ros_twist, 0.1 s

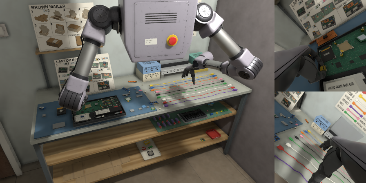R 320 -370 173, 0 0 -100, 97 25 0, 96, tips 15 -12 123, 26 105 124, 5 106 125, -16 106 122, -40 102 103. L 275 451 36, -2 -1 -100, -92 -40 2, 8, tips 15 -29 124, 22 -60 125, 5 -45 62, -12 -43 56, -28 -40 51. Base. Camera -820 240 814, 84 -17 -52, -20 -98 0

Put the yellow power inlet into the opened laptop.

right_twist: {linear: {x: 0.000, y: 0.000, z: 0.000}, angular: {x: 0.00, y: 0.00, z: 0.00}}
right_gripper: {position: 0.096}
right_thumb: {thumb_x: 0.000, thumb_y: 0.000, thumb_z: 0.000}
right_index: {index_x: 0.000, index_y: 0.000, index_z: 0.000}
right_middle: {middle_x: 0.000, middle_y: 0.000, middle_z: 0.000}
right_ring: {ring_x: 0.000, ring_y: 0.000, ring_z: 0.000}
right_little: {little_x: 0.000, little_y: 0.000, little_z: 0.000}
left_twist: {linear: {x: -0.003, y: -0.001, z: 0.005}, angular: {x: 0.00, y: 0.00, z: 0.00}}
left_gripper: {position: 0.009}
left_thumb: {thumb_x: 0.000, thumb_y: 0.000, thumb_z: 0.000}
left_index: {index_x: 0.001, index_y: -0.011, index_z: 0.003}
left_middle: {middle_x: 0.000, middle_y: 0.000, middle_z: 0.000}
left_ring: {ring_x: 0.000, ring_y: 0.000, ring_z: 0.000}
left_little: {little_x: 0.000, little_y: 0.000, little_z: 0.000}
cmd_vel: {linear: {x: 0.000, y: 0.000}, angular: {z: 0.00}}
